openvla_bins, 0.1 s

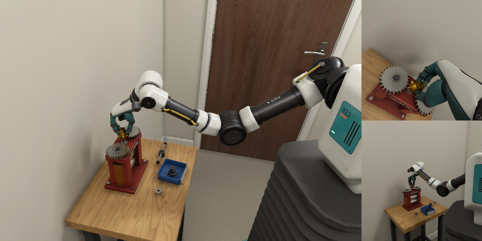R -211 38 907, -5 82 57, -99 -13 10, 13, tips 13 32 123, 24 63 126, 5 58 123, -10 43 56, -22 42 51. Base. Camera 789, 4 -82 -57

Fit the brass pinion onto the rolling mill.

128 130 129 128 129 129 0 128 128 128 128 128 128 128 128 128 128 128 128 128 128 128 128 128 128
